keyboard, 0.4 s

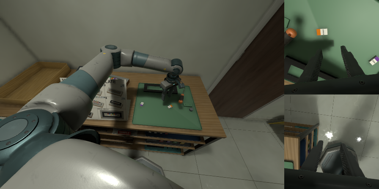R 601 426 10, 0 100 0, -12 0 -99, 44. L 175 564 447, -1 100 0, -85 -1 -52, 48. Base. Head 27 50. Camera 666, 0 77 64, 100 0 0

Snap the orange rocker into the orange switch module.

L> d22 f45 s12 e3
